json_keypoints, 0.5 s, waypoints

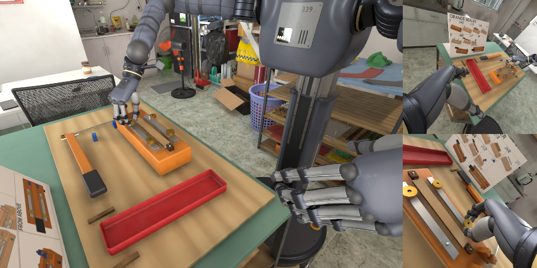R 561 -273 99, 0 0 -100, 93 37 0, 19, tips 15 29 124, 24 63 126, 5 63 124, -10 41 57, -22 41 51. L 517 297 255, -36 -74 -57, -93 31 18, 96, tips 15 12 123, 21 -106 124, 4 -106 125, -13 -107 122, -28 -104 102. Base. Camera 766 371 441, -51 -67 -54, -78 63 -3
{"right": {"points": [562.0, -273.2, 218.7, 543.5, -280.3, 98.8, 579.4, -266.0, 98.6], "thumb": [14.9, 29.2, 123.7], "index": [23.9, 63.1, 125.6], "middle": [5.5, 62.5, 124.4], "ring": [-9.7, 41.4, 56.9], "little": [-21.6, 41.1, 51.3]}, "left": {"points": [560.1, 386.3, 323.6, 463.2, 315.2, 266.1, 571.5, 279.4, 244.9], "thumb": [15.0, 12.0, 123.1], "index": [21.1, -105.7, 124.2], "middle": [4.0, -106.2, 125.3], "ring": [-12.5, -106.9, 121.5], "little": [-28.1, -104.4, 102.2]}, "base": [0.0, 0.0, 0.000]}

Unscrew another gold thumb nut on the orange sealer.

{"right": {"points": [562.4, -274.3, 218.6, 554.9, -283.1, 98.6, 570.1, -264.8, 98.7], "thumb": [15.3, 38.5, 121.1], "index": [22.7, 55.9, 123.5], "middle": [5.7, 58.5, 123.2], "ring": [-9.7, 42.4, 56.1], "little": [-21.2, 41.1, 51.1]}, "left": {"points": [559.9, 386.4, 323.3, 463.0, 315.2, 265.8, 571.3, 279.4, 244.6]}}
